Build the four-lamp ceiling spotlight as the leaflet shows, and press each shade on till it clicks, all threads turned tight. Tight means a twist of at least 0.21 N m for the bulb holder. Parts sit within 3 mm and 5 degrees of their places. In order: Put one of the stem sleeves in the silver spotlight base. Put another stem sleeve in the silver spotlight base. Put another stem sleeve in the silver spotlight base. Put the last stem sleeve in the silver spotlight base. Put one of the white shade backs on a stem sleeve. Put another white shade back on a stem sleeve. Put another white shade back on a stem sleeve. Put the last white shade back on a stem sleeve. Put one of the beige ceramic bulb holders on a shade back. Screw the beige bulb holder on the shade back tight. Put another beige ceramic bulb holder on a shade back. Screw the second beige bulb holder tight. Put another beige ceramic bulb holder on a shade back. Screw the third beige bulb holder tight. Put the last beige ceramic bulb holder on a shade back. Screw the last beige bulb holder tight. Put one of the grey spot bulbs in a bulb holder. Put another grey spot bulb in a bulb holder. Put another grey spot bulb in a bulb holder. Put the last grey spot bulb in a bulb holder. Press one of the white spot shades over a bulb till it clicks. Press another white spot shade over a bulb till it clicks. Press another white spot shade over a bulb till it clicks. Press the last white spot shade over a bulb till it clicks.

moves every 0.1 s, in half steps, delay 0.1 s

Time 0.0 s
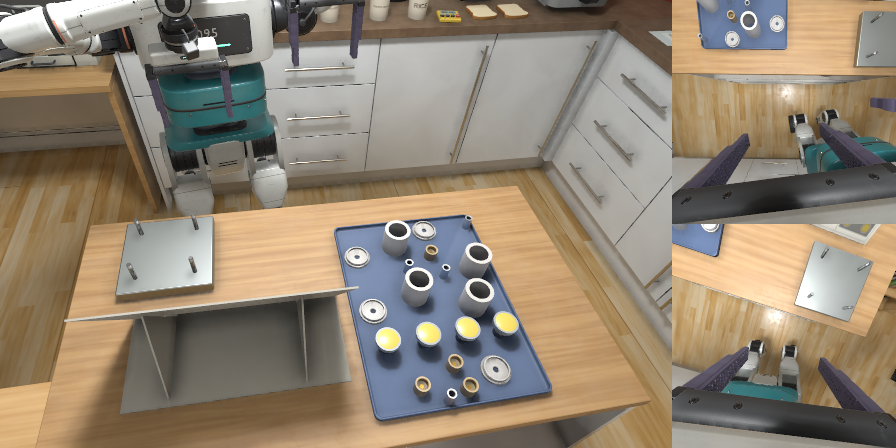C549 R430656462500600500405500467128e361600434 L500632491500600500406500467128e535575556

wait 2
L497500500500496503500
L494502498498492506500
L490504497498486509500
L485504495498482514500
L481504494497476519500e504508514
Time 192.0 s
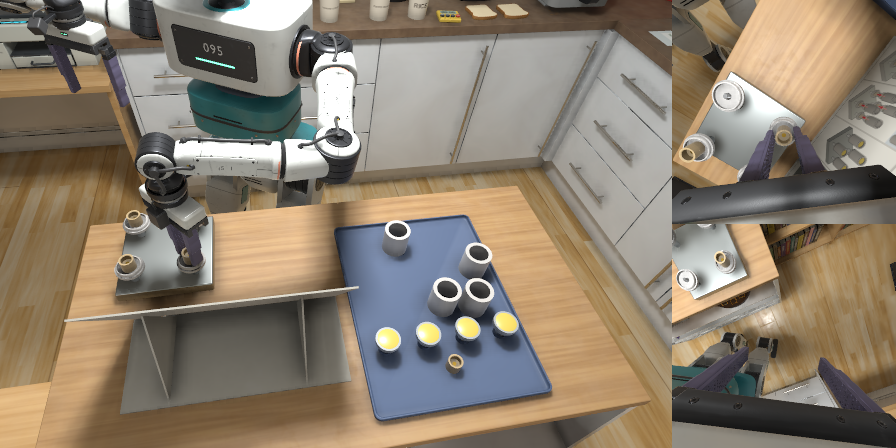C549 R368656480500600500406500535128e314616525 L433691392500600500589500455035e506632408

L500498500500392500500
L502500501500394500500
L500500500500394500500
L500500500500394500500e500500500
L500500500501392498500
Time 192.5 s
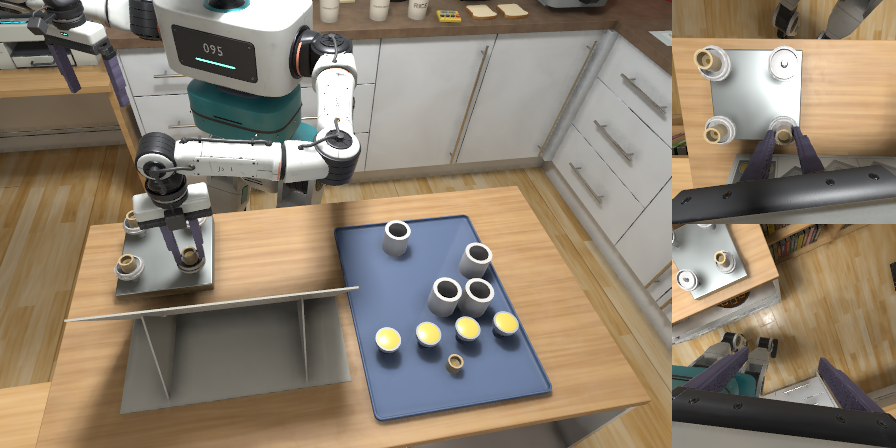C549 R368656480500600500406500535128e314616525 L433690392500600500586500551035e506633408

L500500500501392498500
L500502500500394500500
L500502500500394500500e500500500
L500500500500394500500
L500498500500394500500
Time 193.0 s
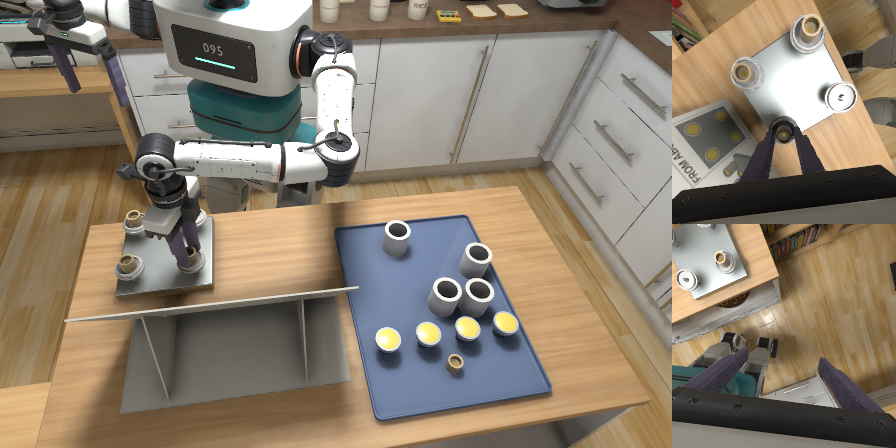C549 R368656480500600500406500535128e314615525 L433691391500600500502500600035e506634408

L499500502500394500500
L500500500500392500500
L500500500500392500500e500502500
L500500500500394500500
L500500500500394500500
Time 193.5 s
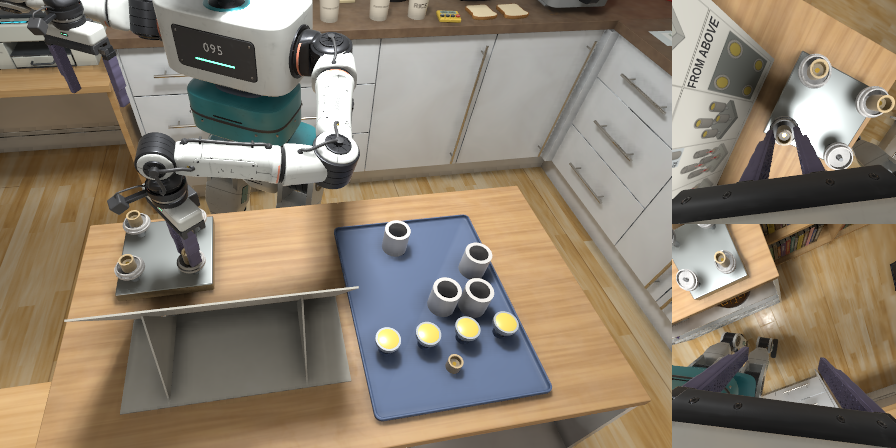C549 R368656480500600500406500535128e314616525 L433690391500600500417500555035e505636408

L500500500500394500500
L500500500500394500500e497502500
L500500500500394500500
L500500500500392500500
L500502500500392500500
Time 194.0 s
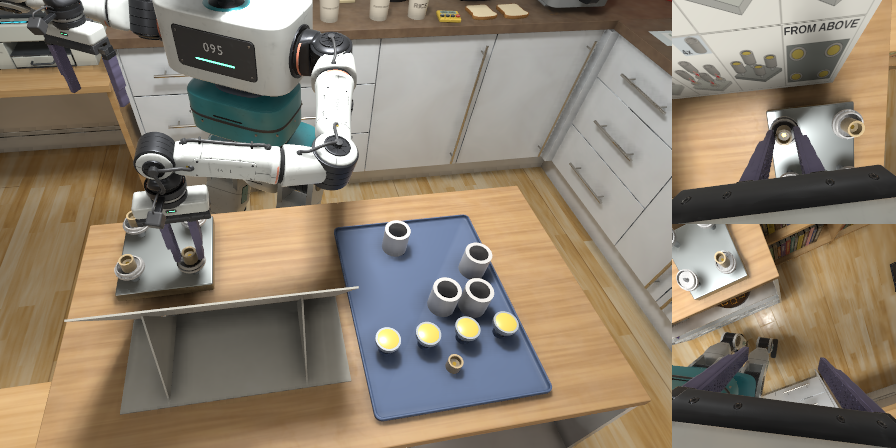C549 R368656480500600500406500535128e314615525 L433690392500600500408500460035e505637408

L500500500500394500500e497504500
L500500500500394500500
L500500500499418502500
L500500500500460500500
L500500500500490500500
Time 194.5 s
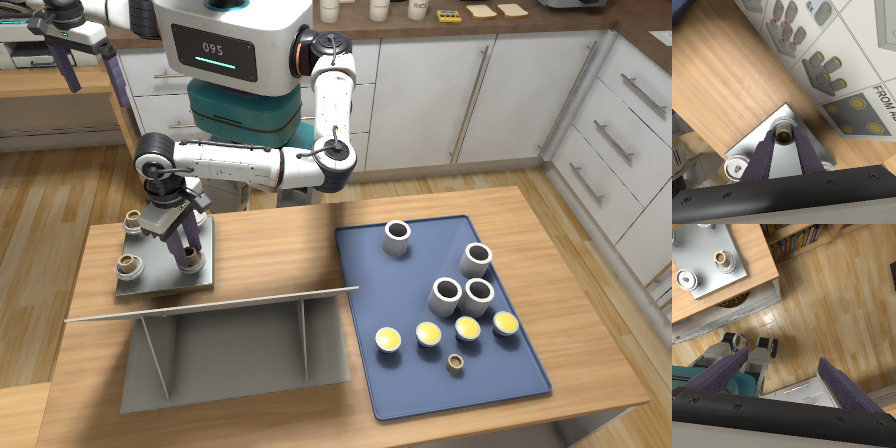C549 R368656480500600500406500535128e314616525 L433691392500600500472500404035e504639409

hold
L500500500500500500485
hold
hold
hold
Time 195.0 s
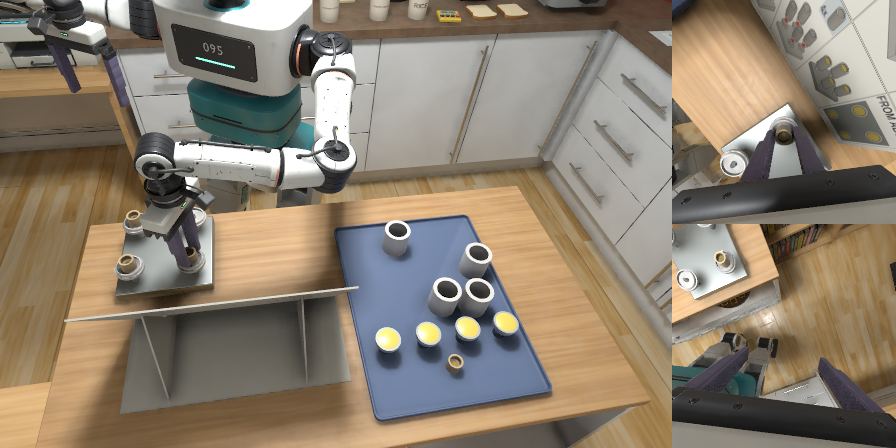C549 R368656480500600500406500535128e314616525 L433691392500600500473500404028e504639409

hold
hold
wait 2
L500500500500546500500
L500500500500590500500
L500500500500606500500e504486498
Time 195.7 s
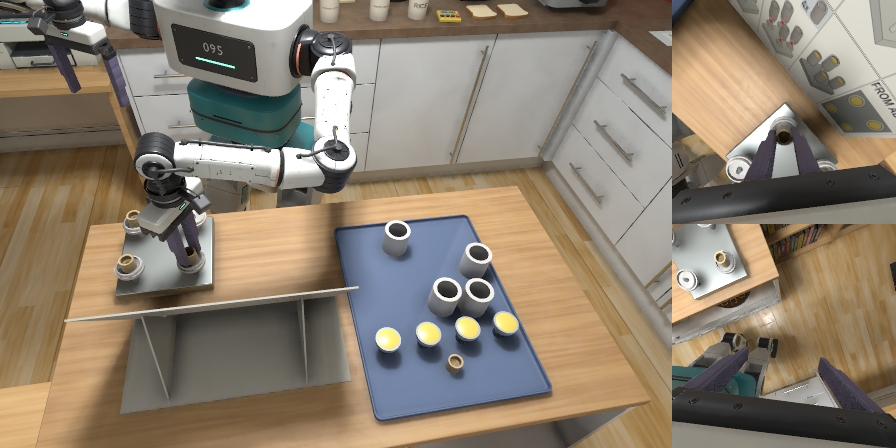C549 R368656480500600500406500535128e314616525 L433691392500600500443500418028e504639408

L500500500500606500500
L500500500500606500500
L500500500500606500500
L500500500500608500500
L500500500500608500500
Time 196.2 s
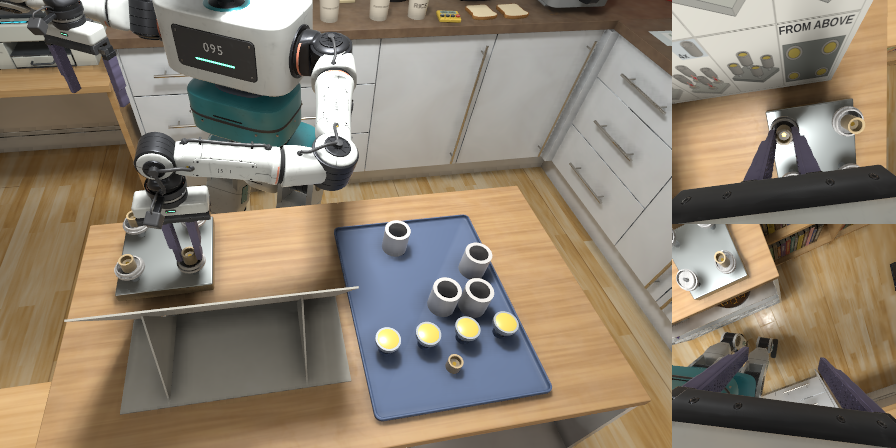C549 R368656480500600500406500535128e314616525 L433691392500600500400500504028e505637408

L500500500500606500500e501488498
L500500500500606500500
L500500500500606500500
L500500500501608498500
L500500500501608498500
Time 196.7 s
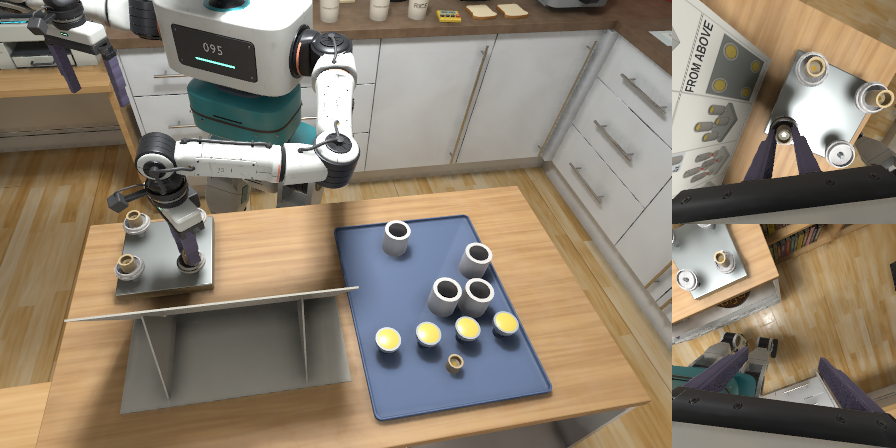C549 R368656480500600500406500535128e314616525 L433691392500600500449500586028e505635408

L500500500500606500500e503494500
L500500500500606500500
L500500500500608500500
L500500500500608500500
L500500500500606500500e503494500
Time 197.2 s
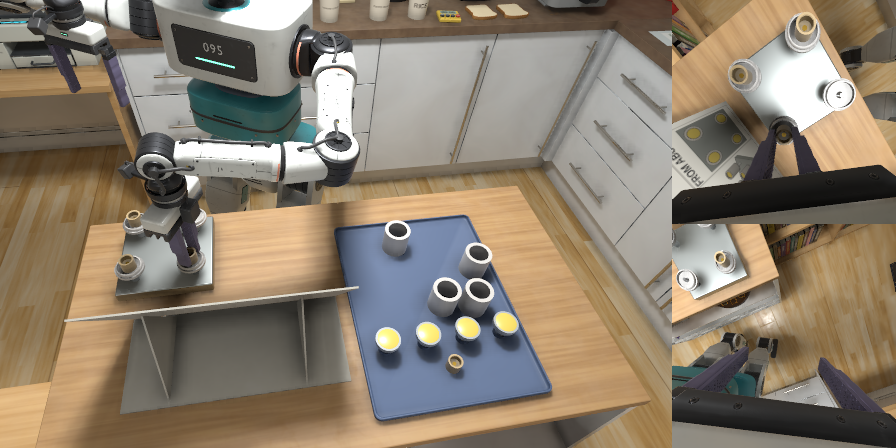C549 R368656480500600500406500535128e314615525 L433691392500600500546500589028e506634408

L500500500500606500500
L500500500500606500500
L500500500500608500500
L500500500500608500500e503492500
L500500500500606500500
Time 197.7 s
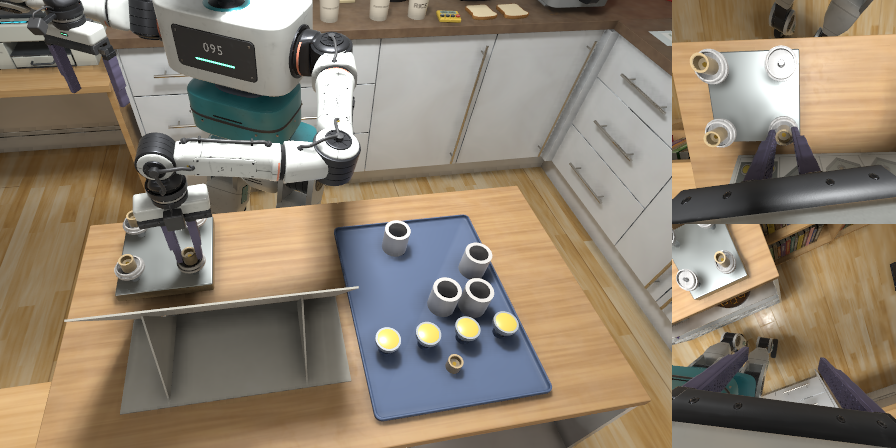C549 R368656480500600500406500535128e314615525 L433691392500600500600500509028e506633408

L500500500501606498500
L500500500501606498500
L500500500500600500510
L500500500500562500507
L500500500500522500500
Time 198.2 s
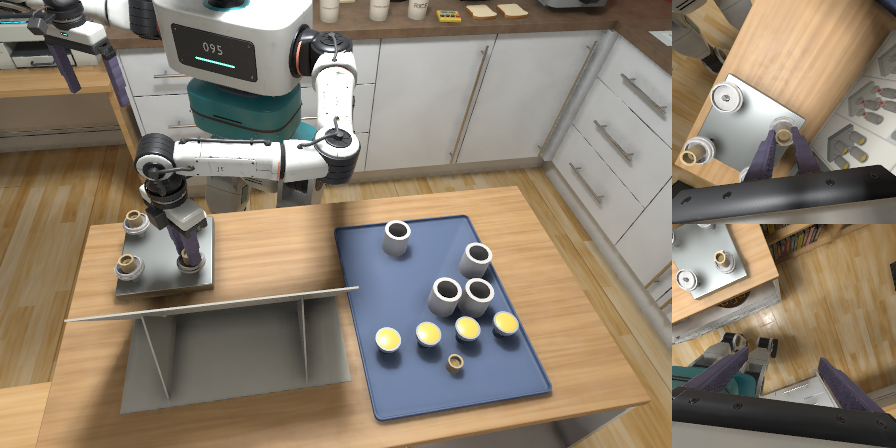C549 R368656480500600500406500535128e314615525 L433691392500600500571500430038e506633408

hold
L500500500500492500500
L500500500500454500500e503494500
L500500500500416500500
L500500500500398500500
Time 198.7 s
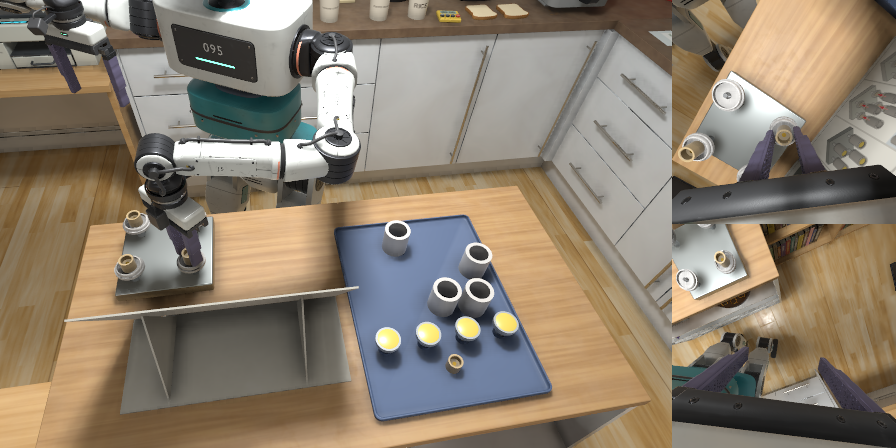C549 R368656480500600500406500535128e314616525 L433691391500600500589500455035e506632408

L500500500500394500500
L500500500500392500500
L500500500500392500500e500498500
L500502500500394500500
L500500500500394500500
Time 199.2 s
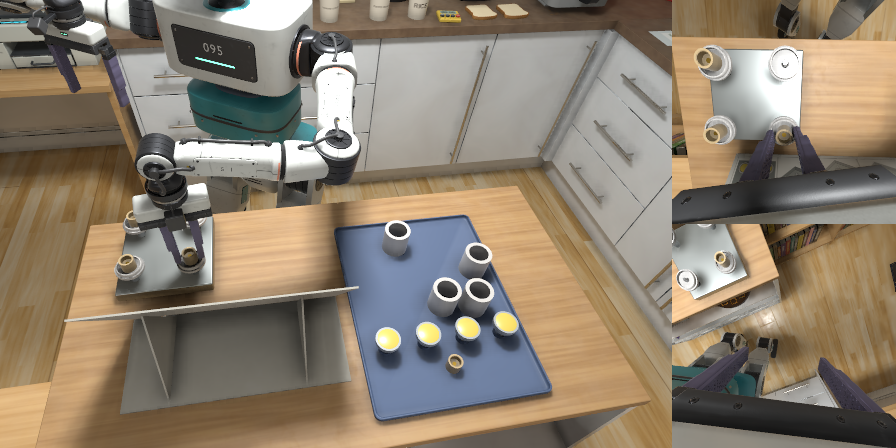C549 R368656480500600500406500535128e314615525 L433691391500600500586500551035e506633408

L502500501501394498500
L500500500501394498500
L500500500500392500500e500502500
L500500500500392500500
L500500500500394500500
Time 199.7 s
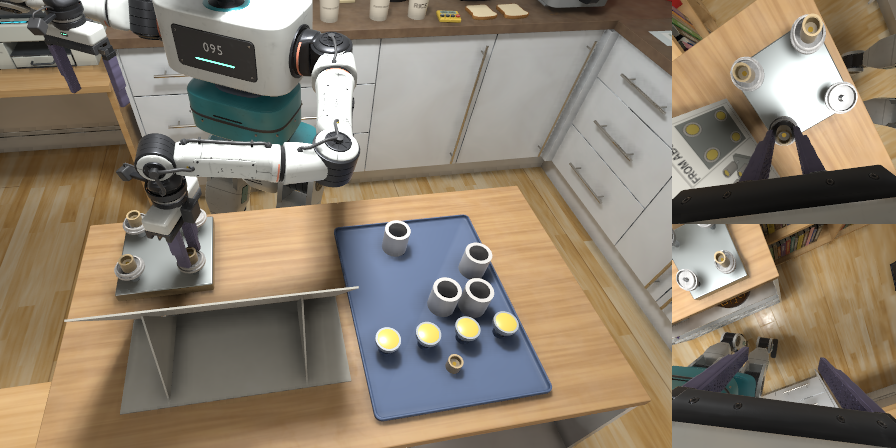C549 R368656480500600500406500535128e314616525 L433691392500600500502500600035e506635408

L500500500500394500500e496498499
L500500500500394500500
L500500500500394500500
L500500500500394500500
L500500500500392500500
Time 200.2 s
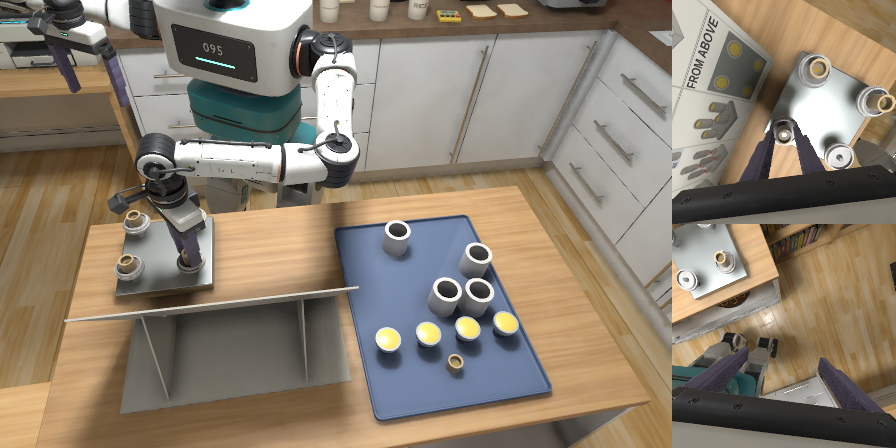C549 R368656480500600500406500535128e314616525 L433691391500600500417500556035e505636408

L500500500500392500500
L500500500500394500500e497504500
L500500500500394500500
L500500500500394500500
L500500500500394500500e500500500
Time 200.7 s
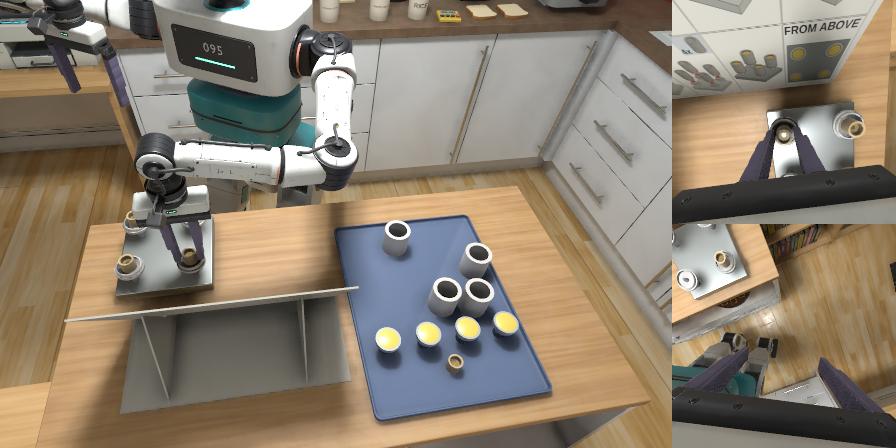C549 R368656480500600500406500535128e314616525 L433691391500600500408500460035e505638408

L500500500500394500500
L500500500500392500500
L500500500502400501500
L500500500500438500500
L500500500
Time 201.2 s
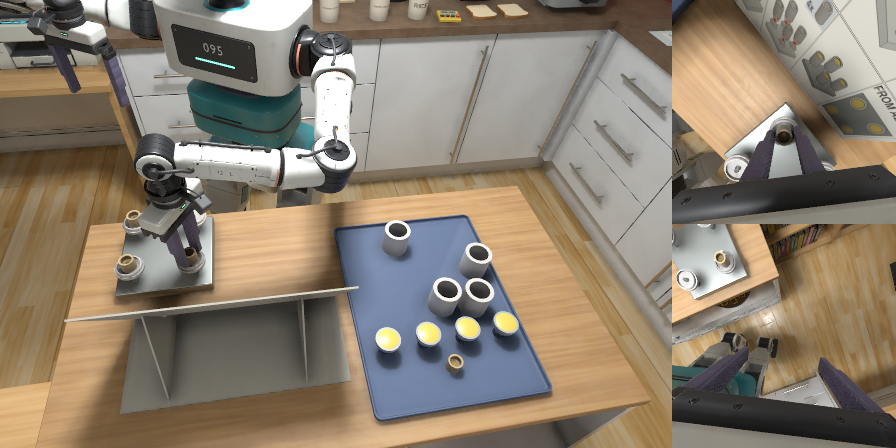C549 R368656480500600500406500535128e314616525 L433691391500600500472500404035e504639408

L500500500500498500500
L500500500500500500485
hold
hold
hold
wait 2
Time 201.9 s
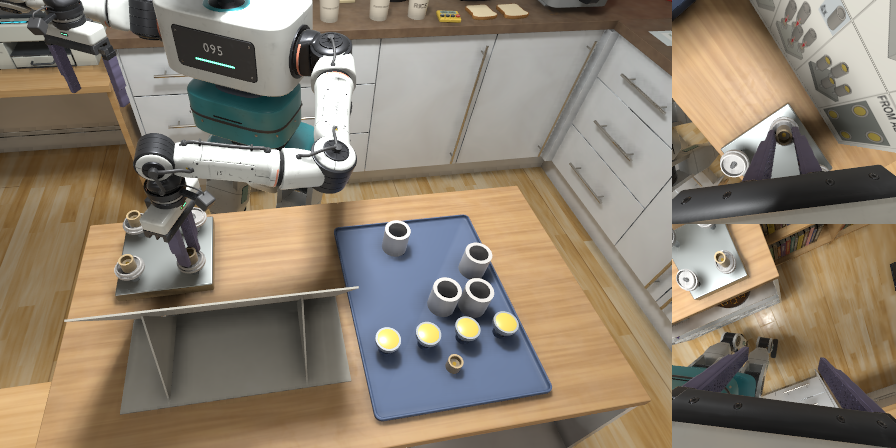C549 R368656480500600500406500535128e314616525 L433691392500600500473500404028e504639408

hold
hold
L500500500500544500490
L500500500500590500500
L500500500500606500500e508488499
L500500500500606500500
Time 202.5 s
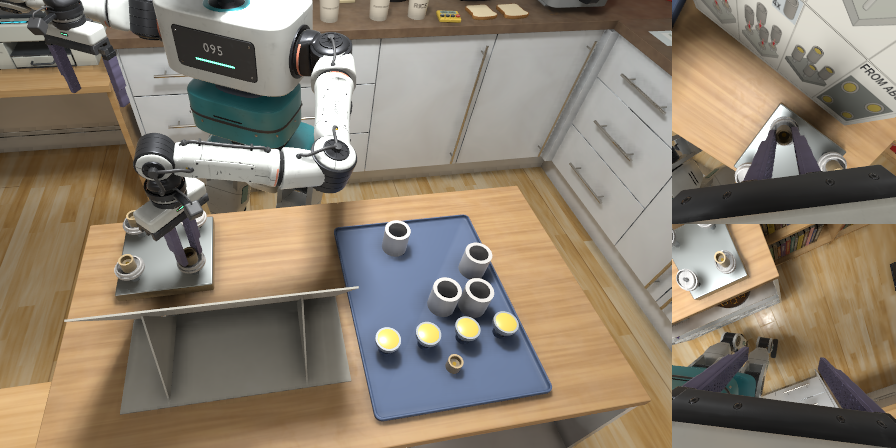C549 R368656480500600500406500535128e314616525 L433691392501600500428500430028e505638408

L500500500502606501500
L500500500502606501500
L500500500500608500500
L500500500500608500500e506490500
L500500500500606500500
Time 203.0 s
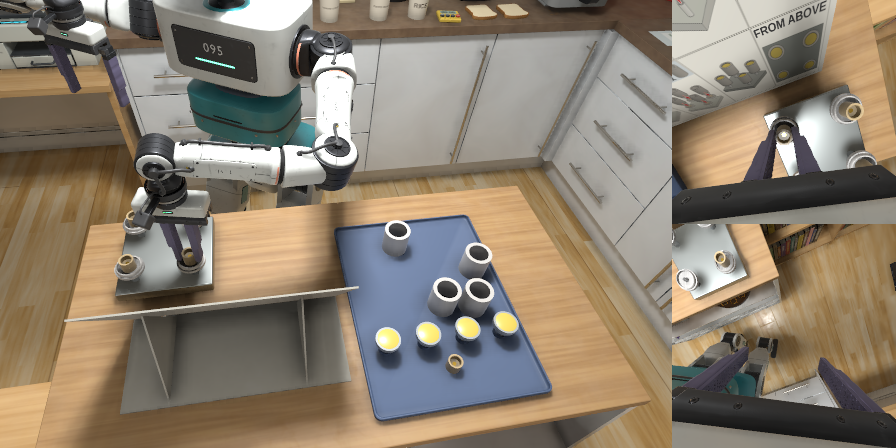C549 R368656480500600500406500535128e314616525 L433691392500600500403500524028e505636408

L500500500500606500500
L500500500500608500500
L500500500500608500500
L500500500500606500500e503492500
L500500500500606500500
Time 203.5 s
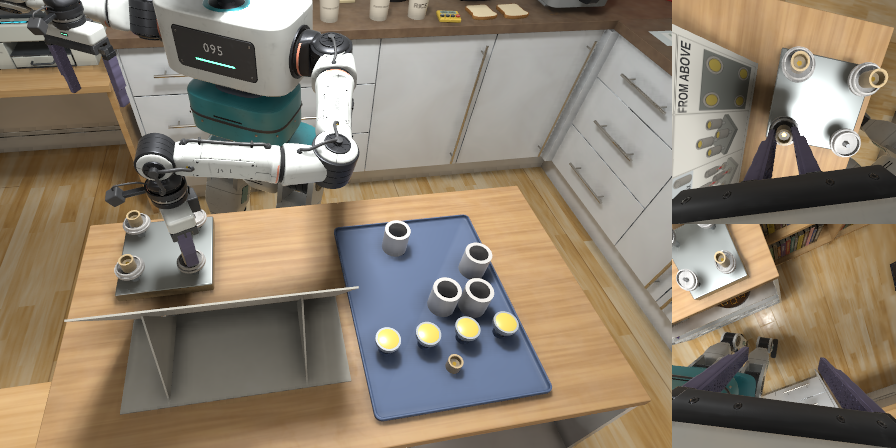C549 R368656480500600500406500535128e314615525 L433691392500600500468500595028e505635408

L500500500500606500500
L500500500500606500500
L500500500500608500500e498492499
L500500500500608500500
L500500500500606500500
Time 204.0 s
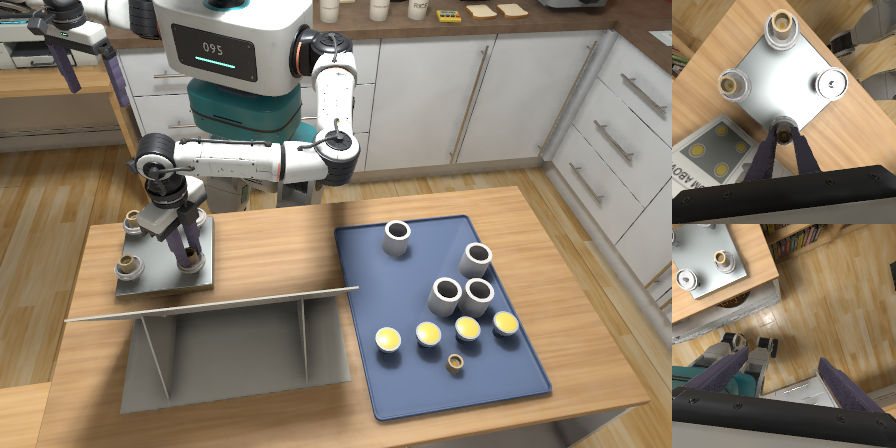C549 R368656480500600500406500535128e314616525 L433691392500600500563500578028e506634408

L500500500501606498500
L500500500501608498500
L500500500500608500500e498490499
L500500500500606500500
L500502500500606500500
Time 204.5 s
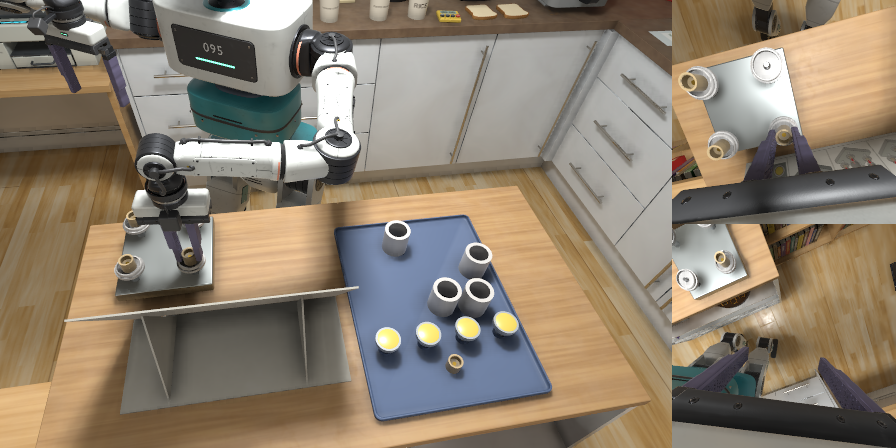C549 R368656480500600500406500535128e314616525 L433691392500600500599500489028e506632408

L500500500500606500500
L500500500500600500510
L500500500500562500507
L500500500500522500500
hold
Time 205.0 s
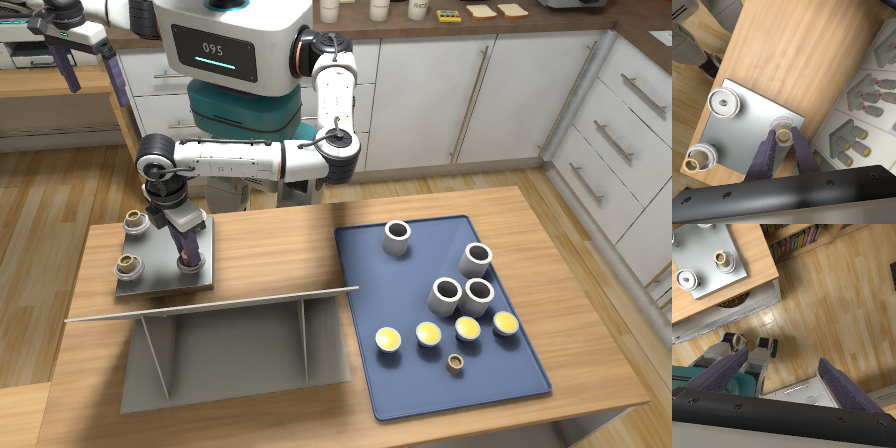C549 R368656480500600500406500535128e314616525 L433691392500600500570500429034e506633408

hold
hold
L500500500500492500500
L500500500500456500500e496494499
L500500500500418500500
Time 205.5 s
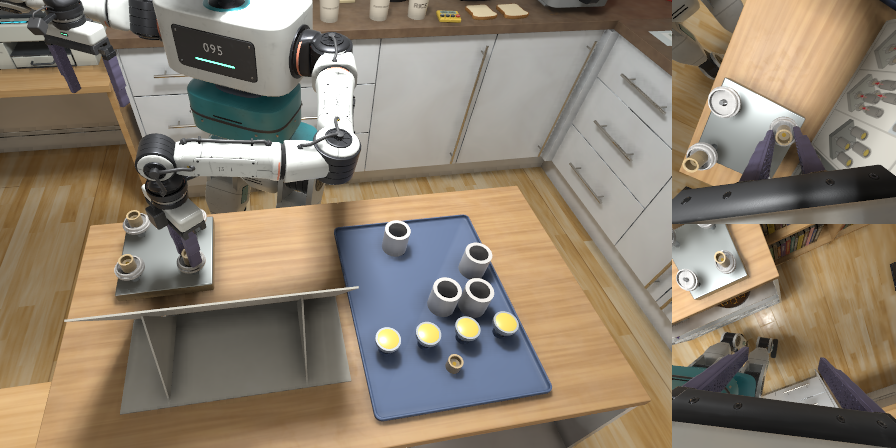C549 R368656480500600500406500535128e314615525 L433691392500600500579500439035e506632408

L500500500500398500500
L502502501500394500500
L500500500500394500500e500502500
L500500500500396500500
L500500500500396500500
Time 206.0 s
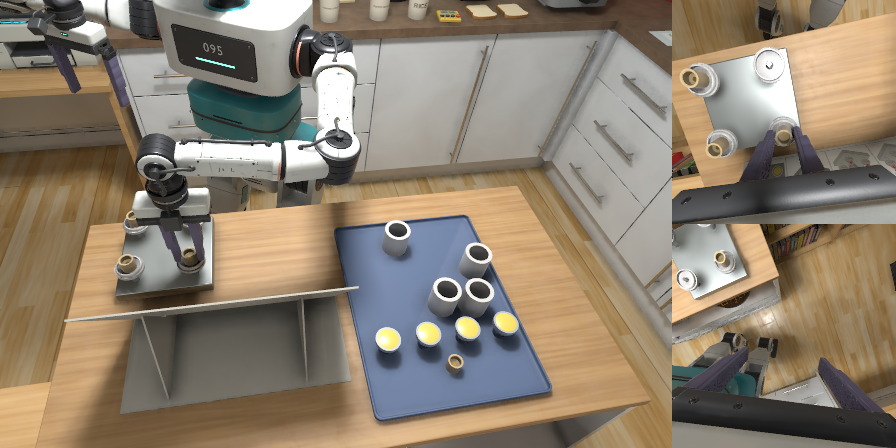C549 R368656480500600500406500535128e314616525 L433691392500600500595500532035e506633408

L500500500500394500500e500500500
L500500500501394498500
L500500500501396498500
L499500502500396500500
L500500500500394500500
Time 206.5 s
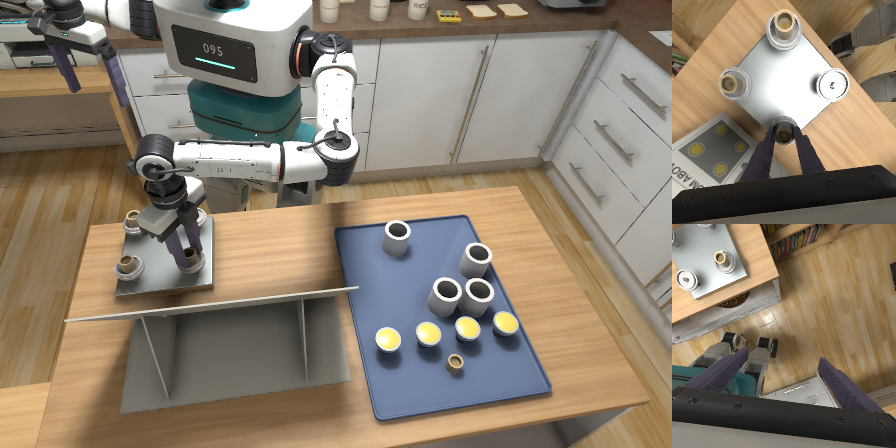C549 R368656480500600500406500535128e314616525 L433691392500600500526500597035e505634408

L500500500500394500500e500500500
L500500500500396500500
L500500500500396500500
L500500500500394500500
L500500500500394500500
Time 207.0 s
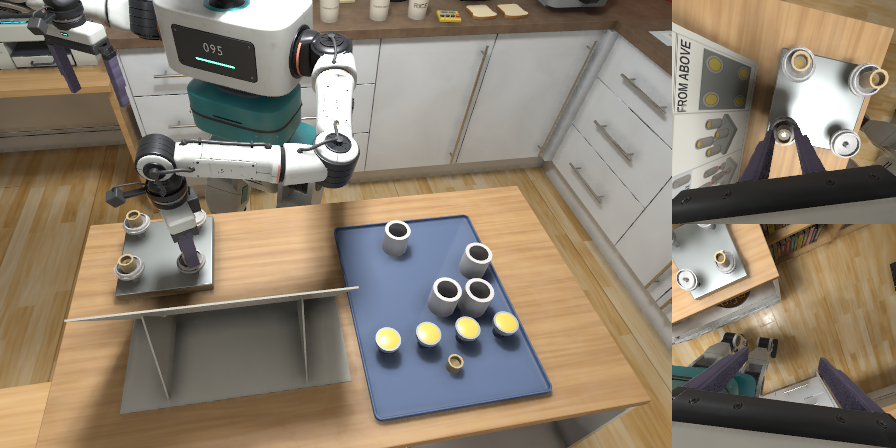C549 R368656480500600500406500535128e314616525 L433691391500600500433500574035e505636408

L500500500500396500500e500500500
L500500500500396500500
L500500500500394500500
L500502500500394500500
L500500500500396500500e500502500
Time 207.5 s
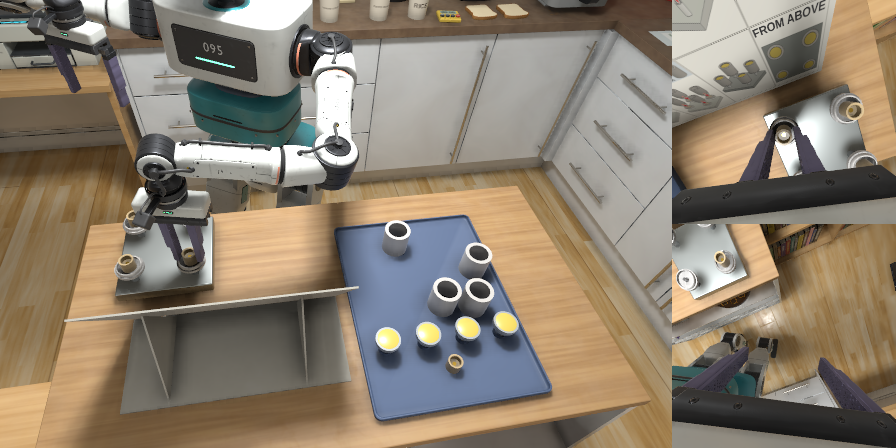C549 R368656480500600500406500535128e314615525 L433691391500600500401500484035e505637408

L500500500500396500500
L500500500500394500500
L500500500500394500500
L500500500500402500500
L500500500500440500500
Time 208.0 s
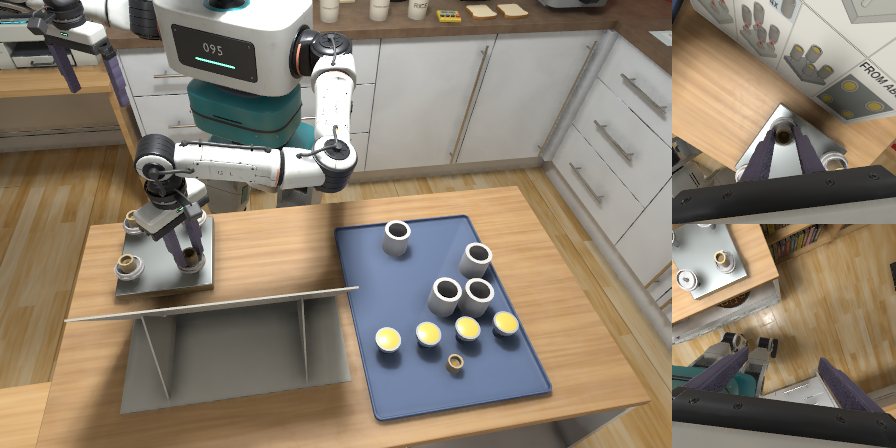C549 R368656480500600500406500535128e314616525 L433691392500600500457500410035e504639408

L500500500500478500500
hold
L500500500500500500485
hold
hold
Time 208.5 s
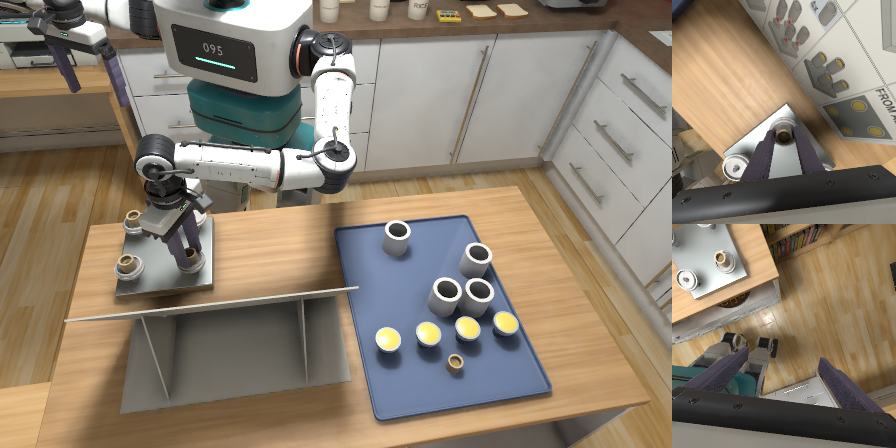C549 R368656480500600500406500535128e314616525 L433691392500600500466500406034e504639409

hold
hold
hold
L500500500500508500500
L500500500500544500490e506492500
L500500500500584500500
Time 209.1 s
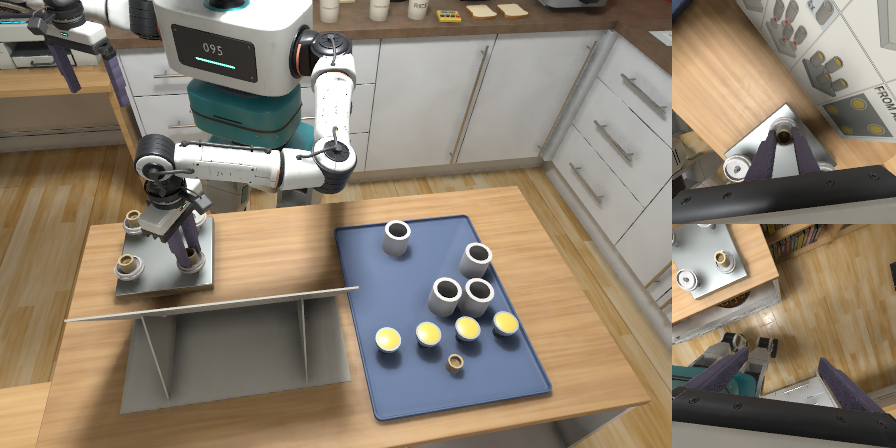C549 R368656480500600500406500535128e314616525 L433691392500600500453500412028e504639408

L500502500500602500500
L500502500500604500500
L500502500500604500500e506492500
L500502500502604501500
L500502500502604501500
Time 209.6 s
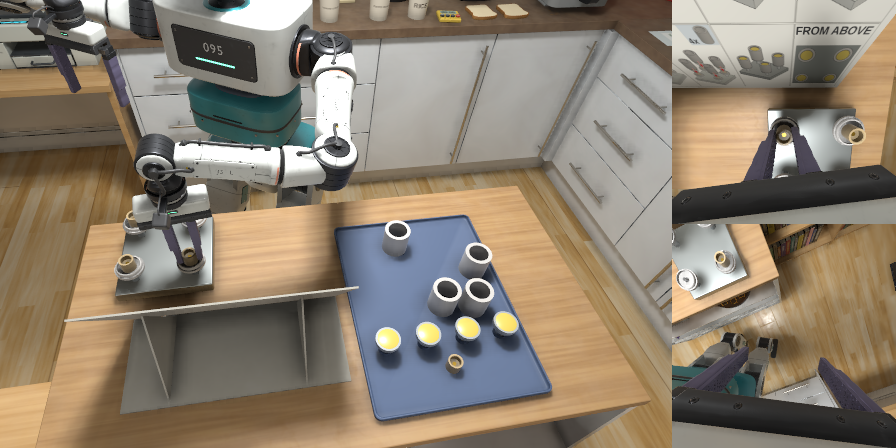C549 R368656480500600500406500535128e314616525 L433691392500600500401500488028e505637408

L500502500500604500500
L500504500500604500500e503494500
L500504500500604500500
L500504500500604500500
L500504500500604500500
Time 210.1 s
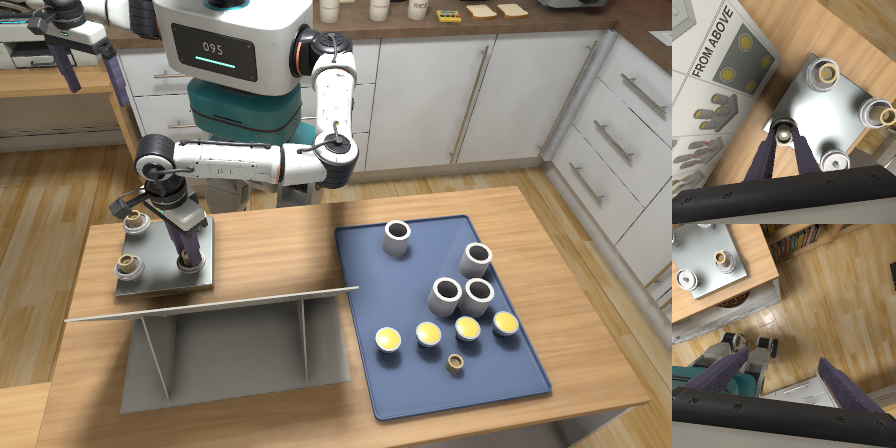C549 R368656480500600500406500535128e314615525 L433691392500600500435500576028e505636408

L500504500500604500500e506492500
L500504500500606500500
L500504500502606501500
L500506500502604501500
L500506500500604500500
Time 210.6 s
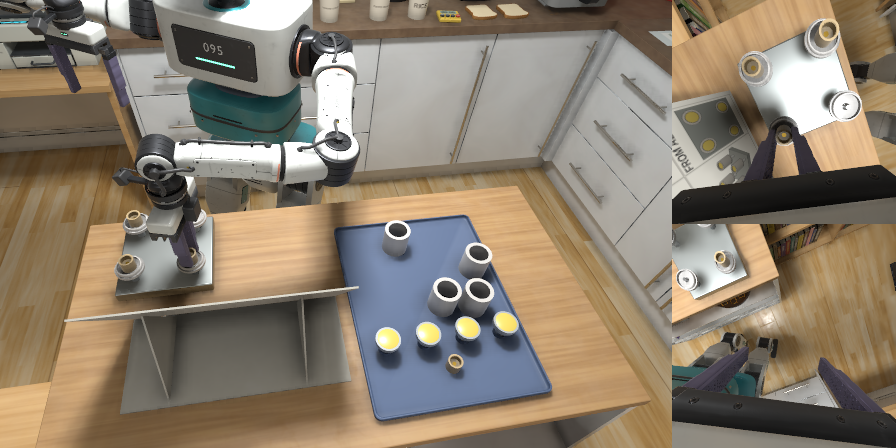C549 R368656480500600500406500535128e314616525 L433691392500600500527500596028e506634408

L500506500500598500500e503494500
L500506500500562500500
hold
hold
hold
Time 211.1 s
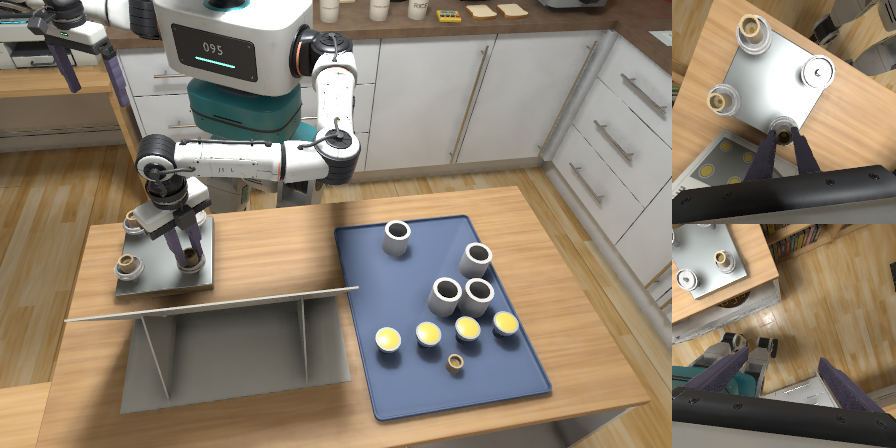C549 R368656480500600500406500535128e314616525 L433691392500600500568500574028e506633408

L500506500500528500500
L500506500500550500500
L499506502501538498500
hold
L499504502500504500500
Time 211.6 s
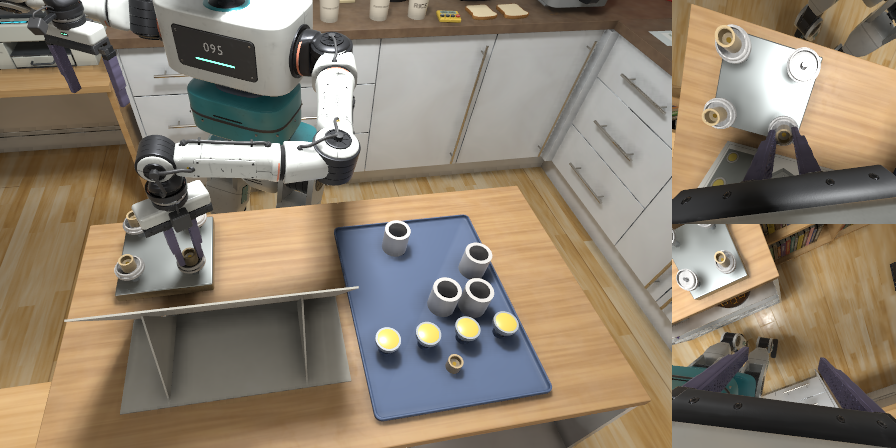C549 R368656480500600500406500535128e314616525 L433692391500600500583500556028e506633408

hold
L499504502500502500517
hold
hold
hold
L500496500
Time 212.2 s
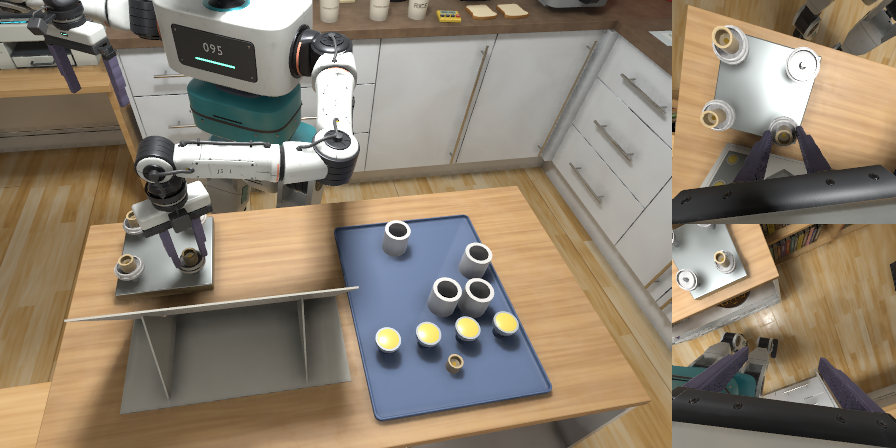C549 R368656480500600500406500535128e314616525 L433692391501600500583500555045e506633408

L504482501
L513468500500498500500
L533464502502488501500
L550470503502478501500
L560480504502472501500
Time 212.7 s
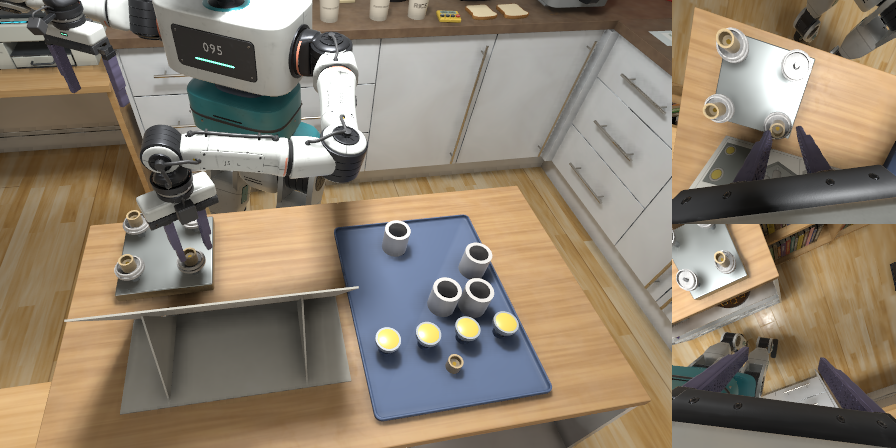C549 R368656480500600500406500535128e314616525 L440685392500600501578500562045e512631408

L564490505503468503500
L567500505503464503500
L567502505503464503500e568500519
L567502505504464501500e564496521
L567504505503466500500
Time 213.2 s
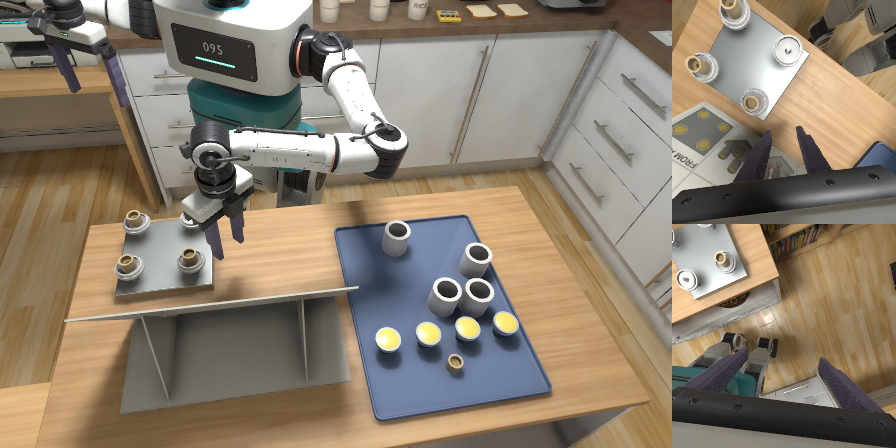C549 R368656480500600500406500535128e314615525 L458684393496600502554500584045e531631413

L567504505502466501500
L567502502502464504500
L567502502503464503500
L567502502502466501500
L567502502502466501500
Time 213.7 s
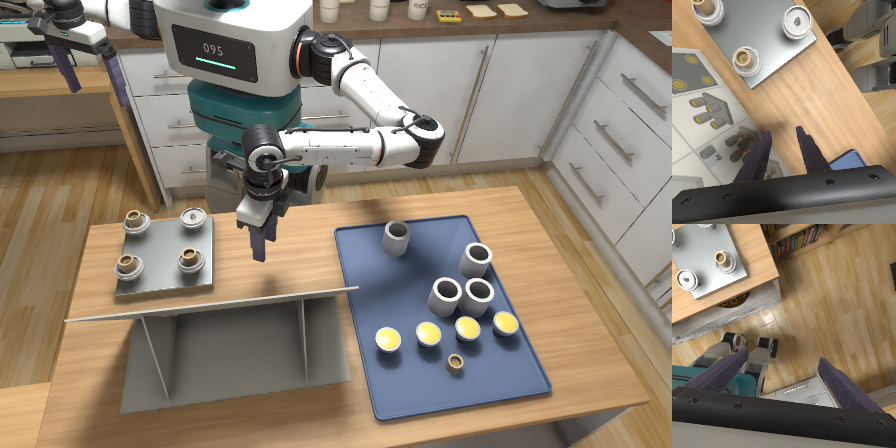C549 R368656480500600500406500535128e314616525 L476685394493600501523500597045e548632422

L567504499502466501500
L566504496500464503500
L567502492500464503500
L567502489500466503500
L564502487500466503500
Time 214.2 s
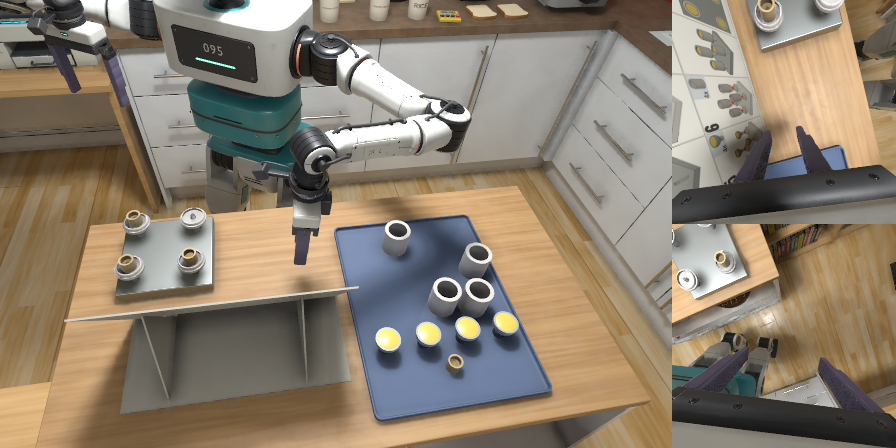C549 R368656480500600500406500535128e314616525 L494686392490600499490500600045e562631434

L564502484500464503500
L564502481500464503500
L565504477499466502500
L565504474499466502500
L563502473499464502500
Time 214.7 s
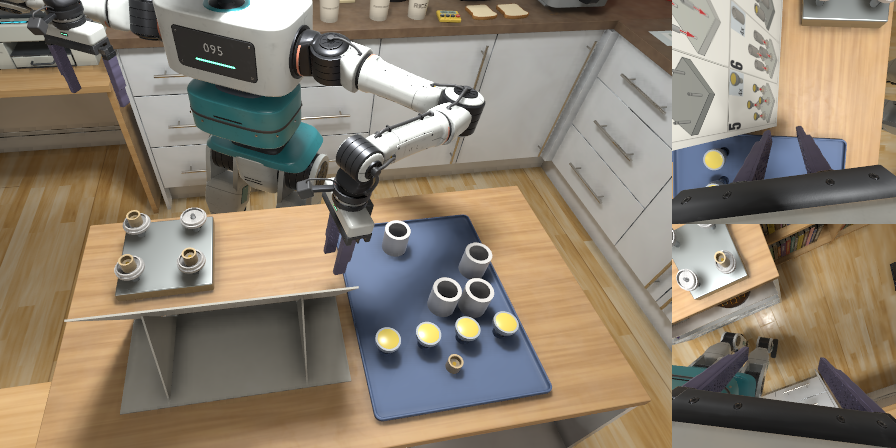C549 R368656480500600500406500535128e314616525 L512686386488599495458500591045e570630444

L562502471497464503500
L560502467497466503500
L558502463499466502500
L558502460497464500500
L557502459497464500500
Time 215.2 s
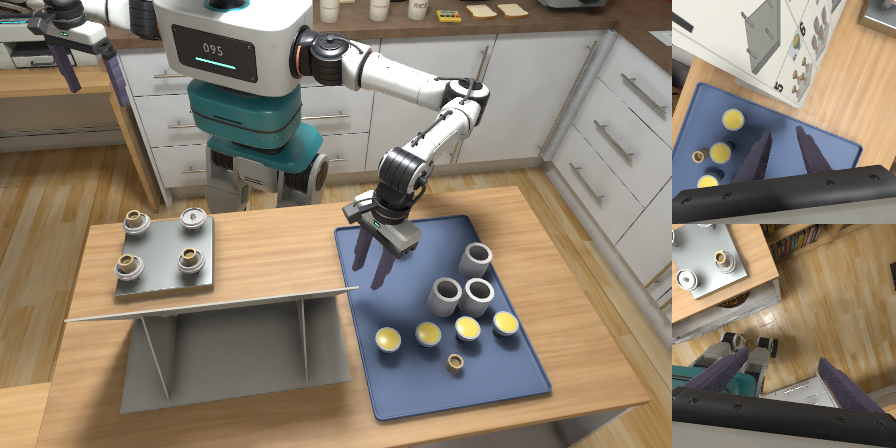C549 R368656480500600500406500535128e314616525 L528687377489599490430500572045e572629449

L555502458496464502500
L553504456496464502500
L553504456497466500500
L552502455497466500500
L553502453497464500500e493498483
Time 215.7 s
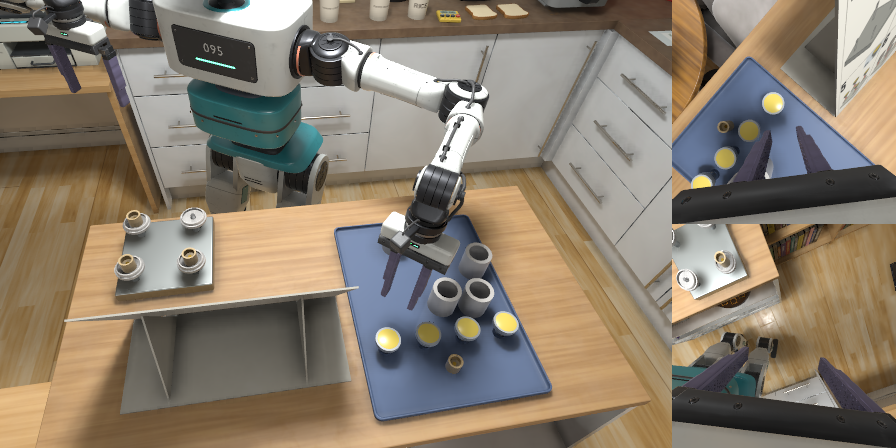C549 R368656480500600500406500535128e314616525 L543688365491598484411499545045e571630447

L555502455494464500500e493498486
L555502455494466500500e490502484
L553502456496466499500e487504478
L553502456496464499500e485500474
L552502458496464499500
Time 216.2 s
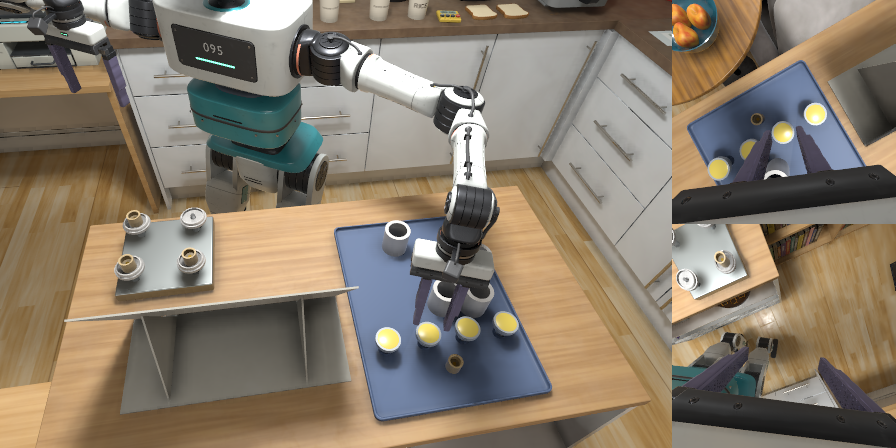C549 R368656480500600500406500535128e314616525 L557688352497598479401500513045e567630441

L548504462496464499500
L541506464496466499500
L533508471498478499500
L524510478498488499500
L513508490
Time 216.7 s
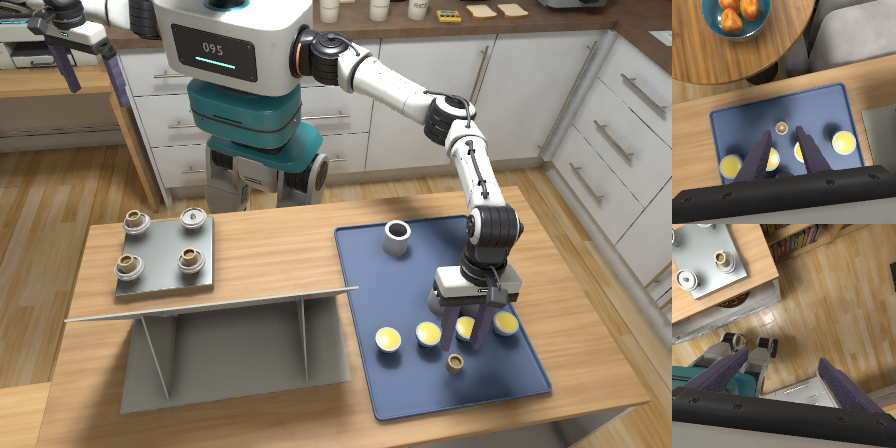C549 R368656480500600500406500535128e314616525 L567690344502597477401500488045e562631434

hold
hold
hold
hold
L500518497
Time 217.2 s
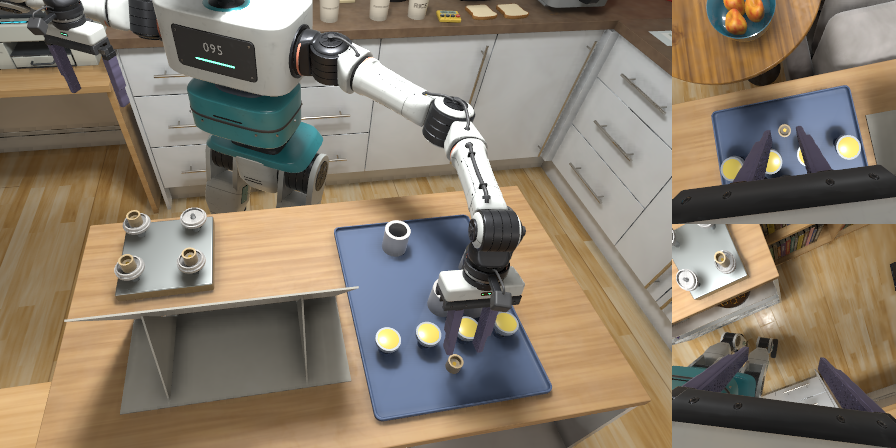C549 R368656480500600500406500535128e314616525 L568691344503597477401500487045e562631434

L500536497
L500552497
L500560497
L500552500
L500536500
